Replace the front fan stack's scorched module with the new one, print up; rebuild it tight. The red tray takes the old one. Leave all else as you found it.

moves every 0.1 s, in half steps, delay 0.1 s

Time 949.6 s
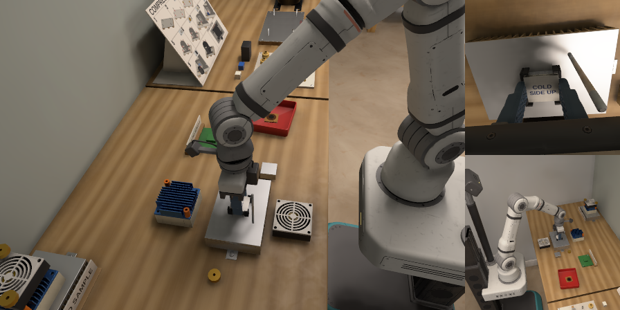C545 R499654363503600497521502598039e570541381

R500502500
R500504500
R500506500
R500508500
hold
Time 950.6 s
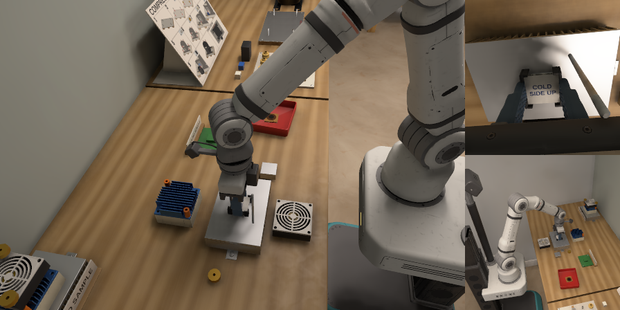C545 R498655363503600497521502598039e570541381

hold
hold
hold
hold
hold
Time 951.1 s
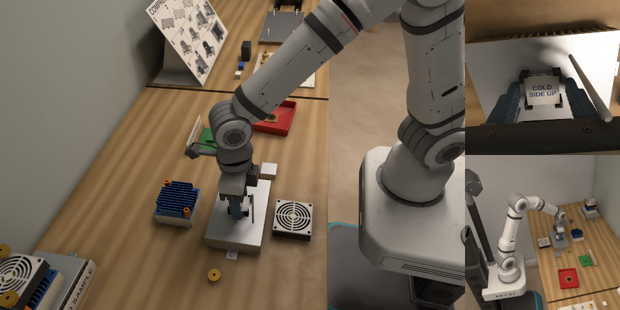C545 R498656363503600497521502598055e569541381

R500488500
R500466500
R500438500
R502412500
R500396500
R500394500
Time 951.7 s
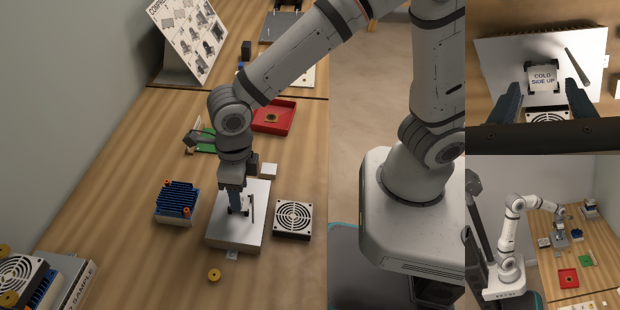C545 R498642363503600497521502598055e577538383

R505408507
R512434519
R524460540502500500500
R535484565504500503500
R547498586
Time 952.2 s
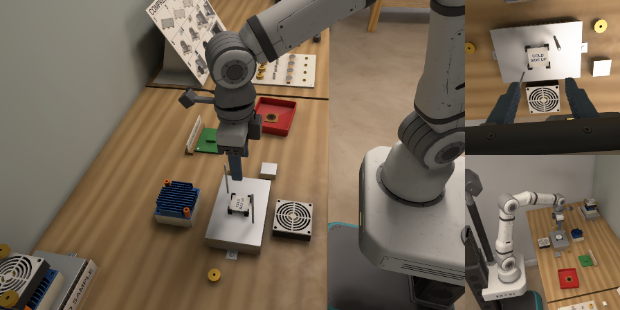C545 R502624368503600498521502598055e588535387

R554504595504500503500
R554516593
R550536584504500503500
R539562569504500501500
R527584548
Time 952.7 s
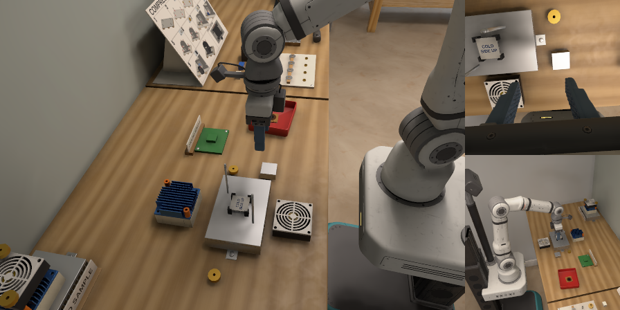C545 R513628388500600499521501598055e599533390

R515600528
R508608512
R503598505
R500576500
R500548500
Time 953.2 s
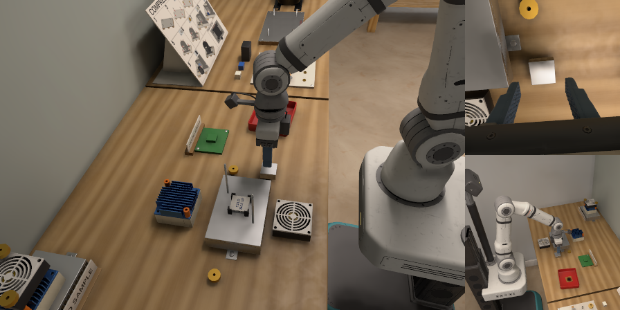C545 R517653395501600501521499598055e587535391

R500522498
hold
hold
hold
R500516502
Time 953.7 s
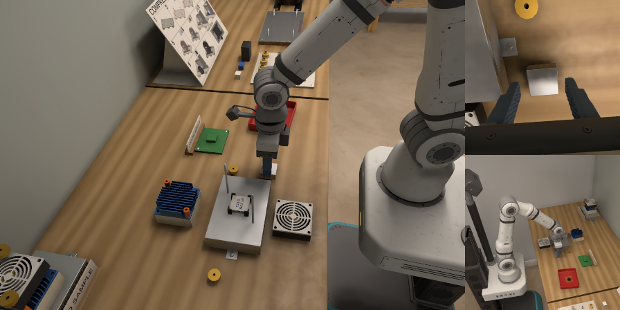C545 R517658395501600501521499598055e585535391

R500530502
R500534502
R500524500500498502500
hold
hold
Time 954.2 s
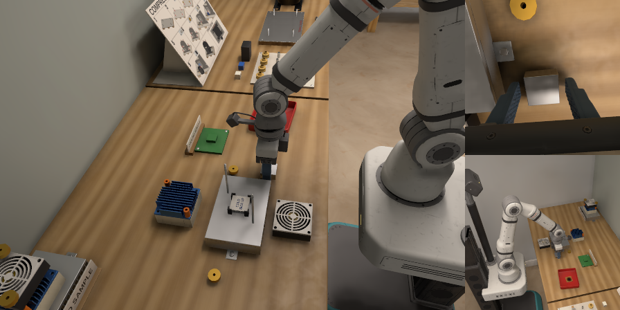C545 R517664395500600501520499598055e580537392

R500500500
R500500500500500500477
hold
hold
hold
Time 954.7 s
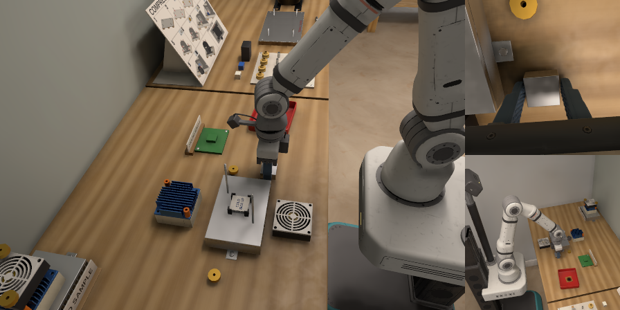C545 R517664395500600501520499598039e580537392

hold
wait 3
R500474500
R500444500
R500408500
R500390500
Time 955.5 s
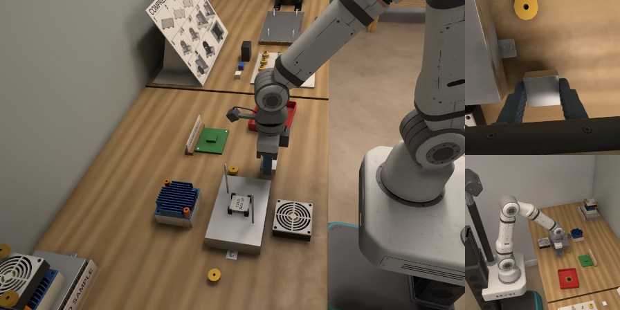C545 R517654395500600501520499598039e588535391

R497380495
R493382486
R481396465
R467416444
R453444421
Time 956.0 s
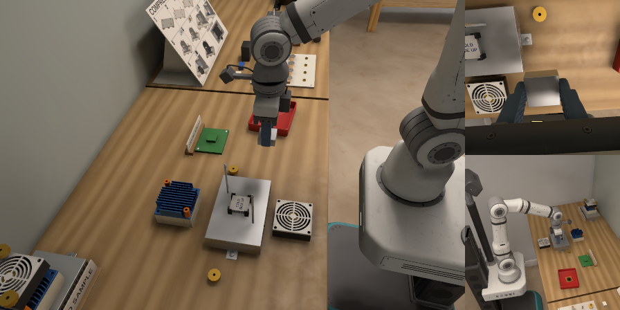C545 R515629391500600501520499598039e600533391

R444470405
R442490398
R443500402
R455514423
R468534446
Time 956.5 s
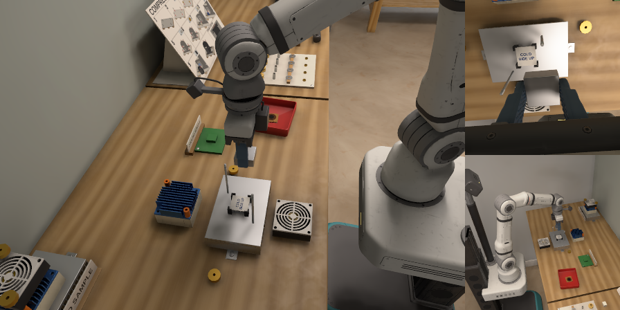C545 R500624366500600501520499598039e586535385

R485566472
R494590491
R500598500
R500586502
R502562500
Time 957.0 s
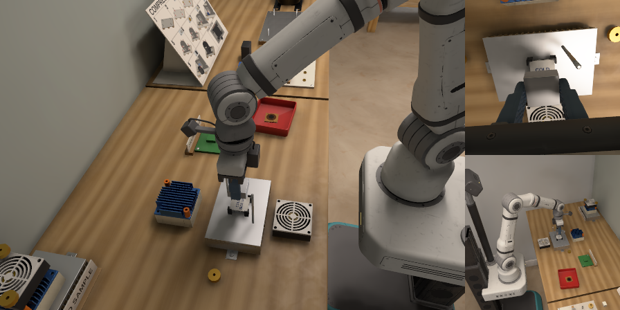C545 R498644363500600501520499598039e576538382

R502540500
R500518500
hold
hold
hold
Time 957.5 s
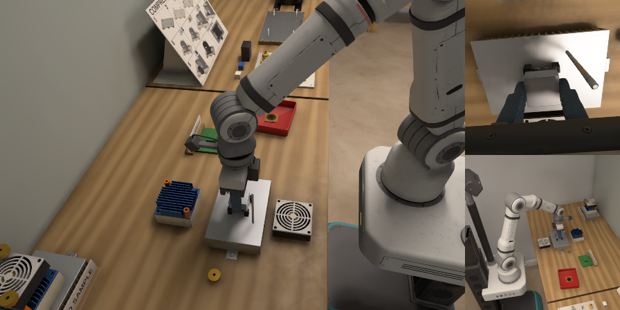C545 R498650363500600501520499598039e574539381

R502498500500502500500
R502500502
R502502502
R500506500
R500506500
R500506500
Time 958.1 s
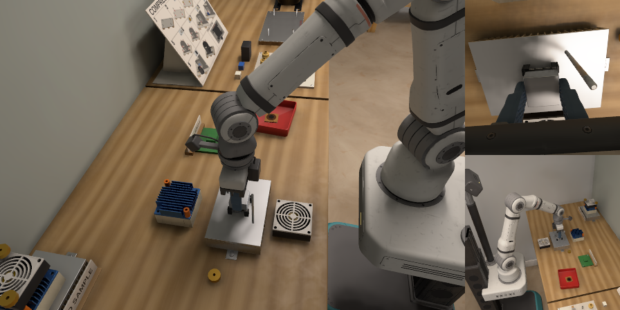C545 R498651363500600501521499598039e573540381

R500506500
R500506500
hold
hold
R500500500500500500515
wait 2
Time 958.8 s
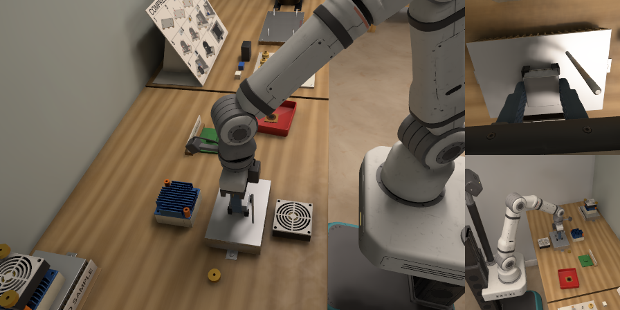C545 R498651363500600501521499598039e573540381

hold
hold
hold
R500488500
R500468500
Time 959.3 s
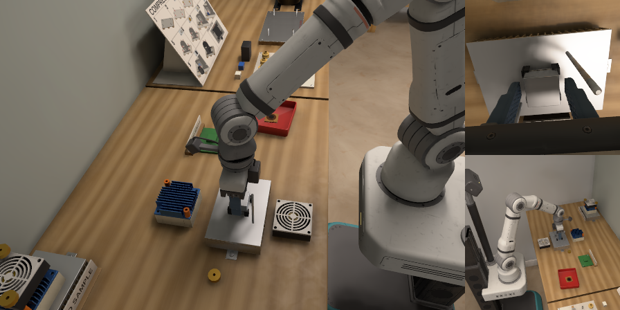C545 R498651363500600501521499598054e573540381

R500438500
R502412500
R500400500
R498404502
R485426503500500498540
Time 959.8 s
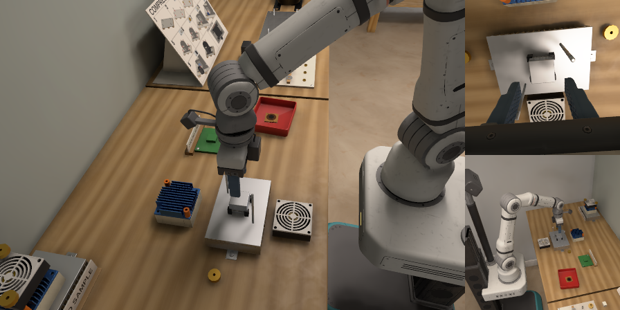C545 R498631363500600501521500598054e582537384

R466452505500500498540
R439478508500500500540
R414492513500500500535
R399502516
R392512516
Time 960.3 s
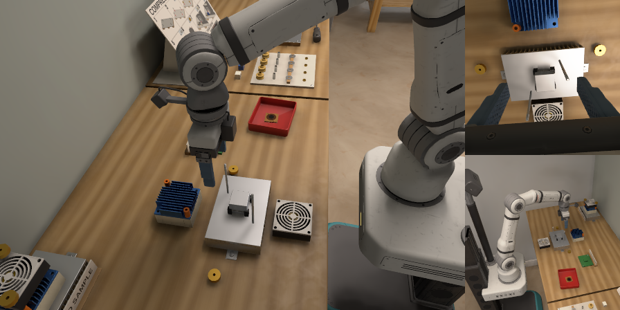C545 R482624366501600501521499598093e570541383

R401528514500498502500
R414548513
R435570509
R458588505
R481588504
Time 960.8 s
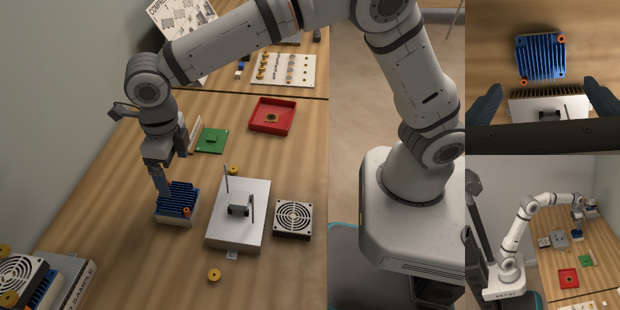C545 R463638368500600500520499598101e551552381

R493570503
R500544500
hold
hold
hold
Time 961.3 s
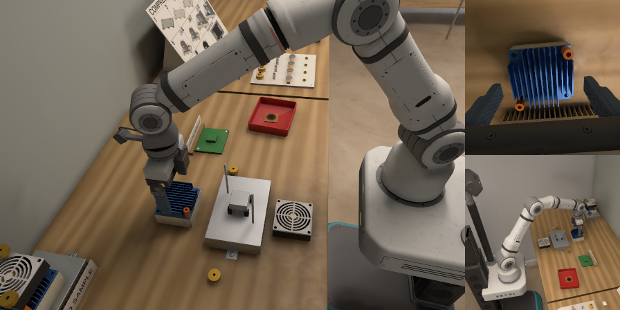C545 R462648369500600500520500598101e547554381

R500500500
R500504500
R500518500
R500536500
R500550500
R500552500
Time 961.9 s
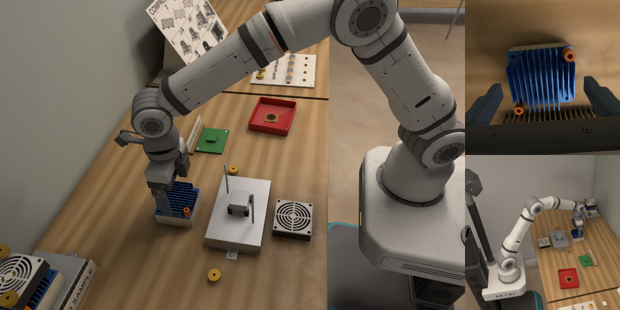C545 R462653368500600500520500598101e545556380

R500542500
R500530500502500500500
R500516500
hold
hold
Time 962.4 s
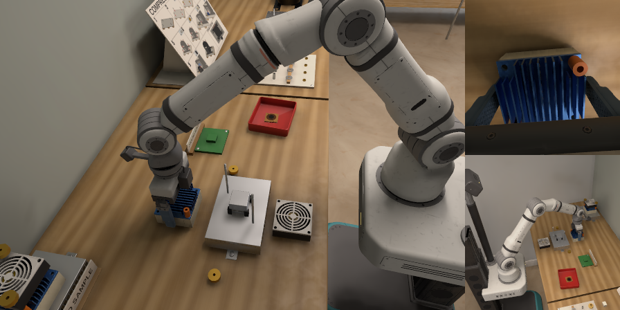C545 R462661368500600501520499598101e543558380

R502498500500500500477
hold
hold
hold
hold
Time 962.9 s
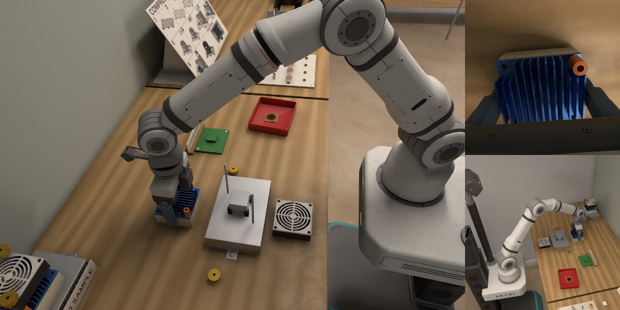C545 R462661368500600501520499598086e543558380

hold
hold
R500500500500500500492
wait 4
R500484500
R500468500
R500446500
R500430500
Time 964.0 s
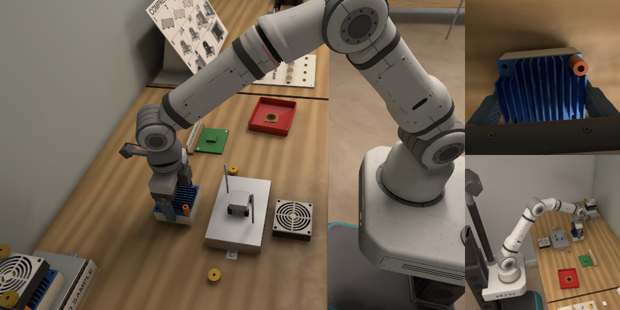C545 R462656368500600501520499598085e545556380

R500416500
R500408500
R504406499
R509410498
R521420496
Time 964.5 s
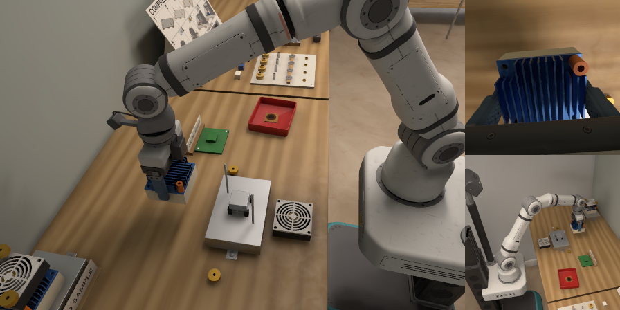C545 R463634368500600501520499598085e552551381

R532432494
R544446493
R555458491
R570470490
R582480487
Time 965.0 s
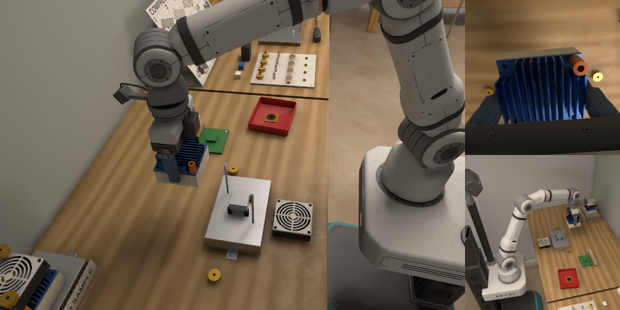C545 R474621366500600501520499598085e564543382

R589490486
R587496485
R576500489
R563502491
R544510493
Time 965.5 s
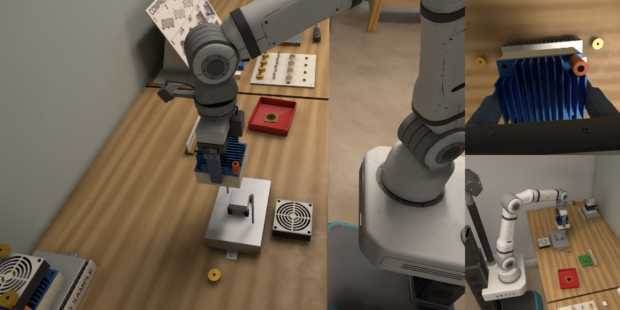C545 R494621363499600501520499598085e582537384

R530518494
R517524497
R508524500
R502516500
R500506500
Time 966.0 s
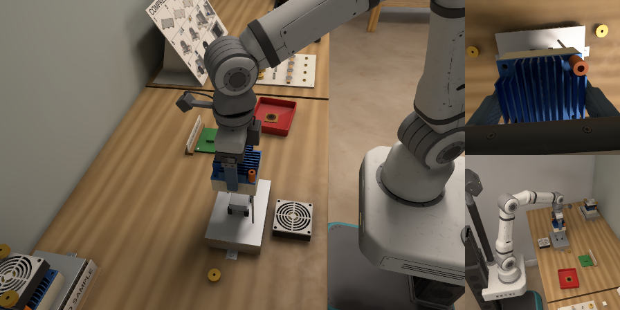C545 R498626362500600501520499598085e584536384

hold
hold
R500502500
R500506500
R500510502
R500512502
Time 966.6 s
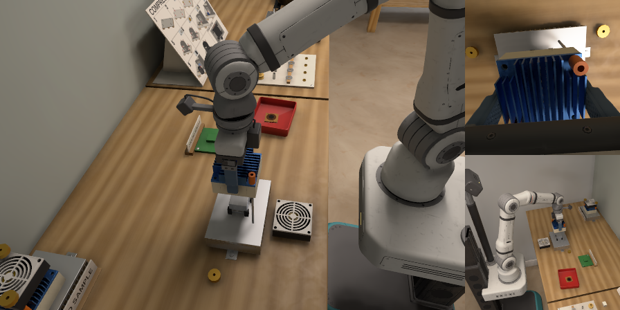C545 R498627363500600501520499598085e583536384

R500520500
R500528500
R502532500
R500530500
R502524500
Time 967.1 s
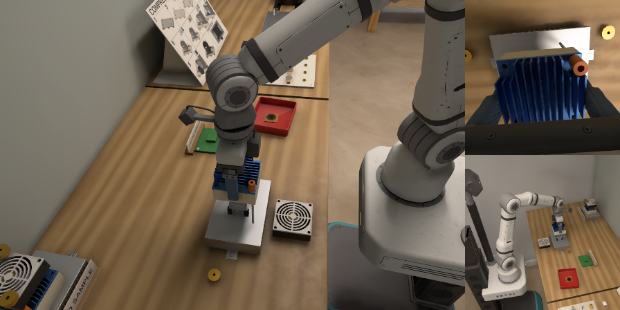C545 R498634363500600501520499598085e581537383

R500518500
R500516500
R500520500
R500530500
R502540500
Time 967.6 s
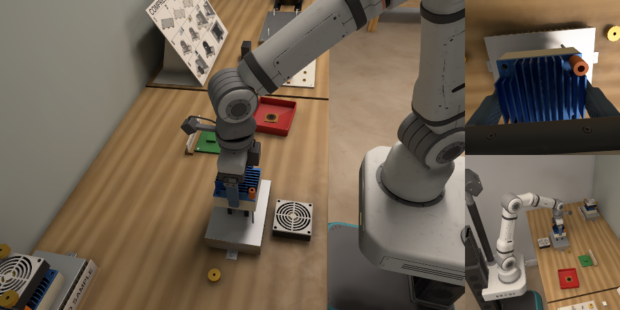C545 R498640363500600501520499598085e578538382

R500544500
R500544500
R500536500
R500526500
R502516500
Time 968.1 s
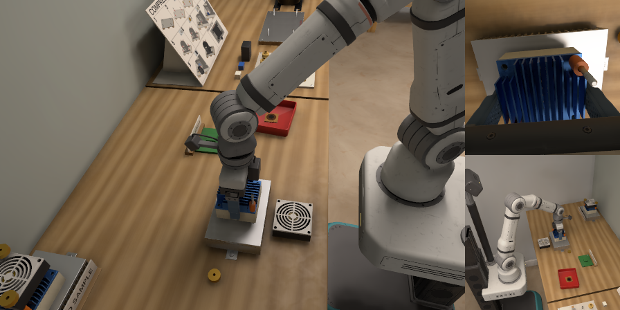C545 R498650363500600501520499598085e574539381

R502512500
hold
hold
R500502500500500500516
hold
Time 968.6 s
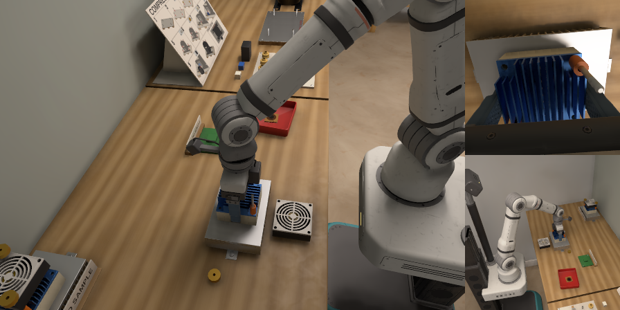C545 R499652363500600501520499598088e573540381

hold
hold
R500496500
R500478500
R500454500
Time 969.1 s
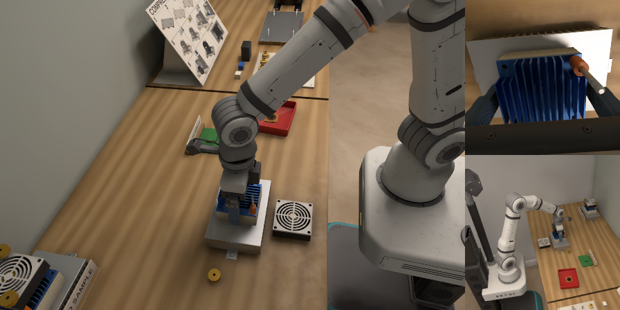C545 R498651363500600501520499598101e573540381

R500424500
R500406500
R502400500
R506410499500500500496
R524436495
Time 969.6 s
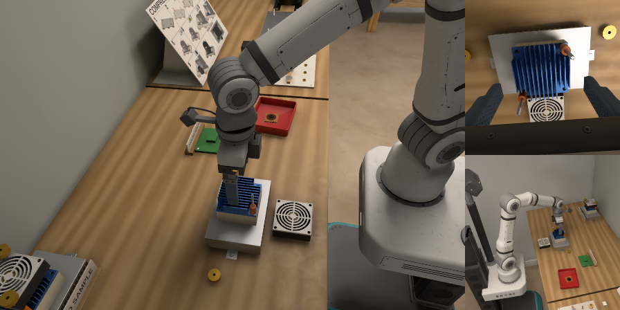C545 R499629363500600501520499598101e583536384

R543462491
R570486486
R592500482
R600520480
R592538482
